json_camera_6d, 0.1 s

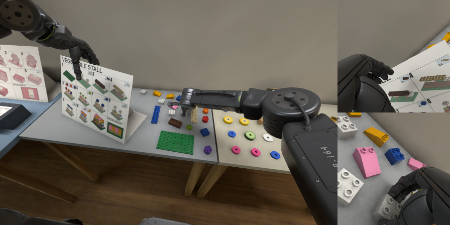R 84 -3 712, 0 69 72, 17 -71 68, 26, tips 13 19 104, 20 58 105, 6 58 105, -8 34 53, -18 33 48. L -261 -140 428, 0 70 72, -15 71 -69, 81, tips 13 10 103, 18 -89 104, 3 -90 105, -11 -90 102, -24 -88 86. Base. Head 9 46. Camera 528, 0 -69 -72
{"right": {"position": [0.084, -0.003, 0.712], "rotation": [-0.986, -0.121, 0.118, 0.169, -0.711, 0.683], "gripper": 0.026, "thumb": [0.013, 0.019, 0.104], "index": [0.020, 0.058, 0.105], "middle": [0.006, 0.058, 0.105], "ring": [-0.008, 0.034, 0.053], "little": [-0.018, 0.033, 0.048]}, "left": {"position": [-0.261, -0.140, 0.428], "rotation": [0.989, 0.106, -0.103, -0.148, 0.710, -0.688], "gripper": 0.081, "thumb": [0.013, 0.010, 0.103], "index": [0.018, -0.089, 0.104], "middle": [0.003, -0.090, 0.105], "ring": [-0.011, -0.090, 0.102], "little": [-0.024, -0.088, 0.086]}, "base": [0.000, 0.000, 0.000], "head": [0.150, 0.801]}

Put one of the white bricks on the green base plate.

{"right": {"position": [0.085, -0.003, 0.711], "rotation": [-0.986, -0.121, 0.118, 0.169, -0.711, 0.683], "gripper": 0.011, "thumb": [0.015, 0.042, 0.097], "index": [0.018, 0.045, 0.101], "middle": [0.005, 0.046, 0.100], "ring": [-0.008, 0.034, 0.051], "little": [-0.017, 0.034, 0.046]}, "left": {"position": [-0.261, -0.141, 0.428], "rotation": [0.989, 0.107, -0.103, -0.148, 0.711, -0.687], "gripper": 0.081, "thumb": [0.013, 0.010, 0.103], "index": [0.018, -0.089, 0.104], "middle": [0.003, -0.090, 0.105], "ring": [-0.011, -0.090, 0.102], "little": [-0.024, -0.088, 0.086]}, "base": [0.000, 0.000, 0.000], "head": [0.150, 0.801]}
